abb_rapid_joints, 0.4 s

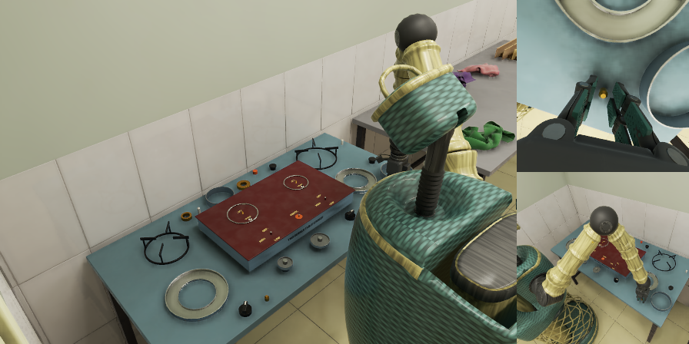R joints 140 18 -33 121 28 -18 -75, 505 -555 25, 0 0 -100, 21 -98 0, 28. Torso joints 604. Base. Camera -328 695 1080, 68 -47 -56, -60 -80 -6
MoveAbsJ [139.7,18.3,-32.5,121.3,28.4,-17.5,-75.2], vmax, fine, tool0;
g_MoveTo 28.4;
Set_torso [604.0];
Set_base [0.0,0.0,0.0];

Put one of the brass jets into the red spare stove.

MoveAbsJ [139.6,18.5,-32.4,121.2,28.5,-17.3,-75.3], vmax, fine, tool0;
Set_base [0.2,0.0,0.0];
